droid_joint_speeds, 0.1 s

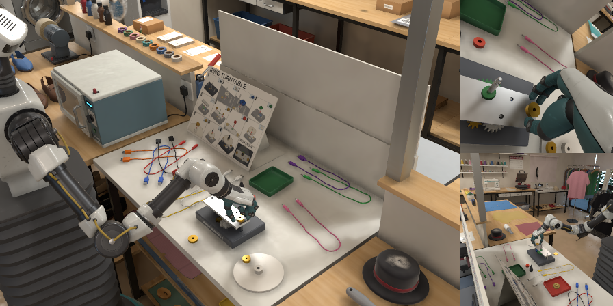R joints 16 34 103 26 -81 16, 503 -414 949, -1 -1 -100, 99 -17 -1, 29, tips 15 25 124, 24 69 125, 6 69 125, -10 41 65, -22 39 59. Torso joints 391. Camera -84 -1423 1955, 41 73 -55, 86 -51 -5

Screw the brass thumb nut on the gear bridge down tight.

[0.25, 0.43, -0.50, 1.68, 0.11, -1.98, 0.70, 0.000, 0.000, 0.000, 0.000, 0.000, 0.000, 0.000, 0.000, 0.000, 0.000, 0.000, 0.000, 0.000, 0.000, 0.000, 0.000]
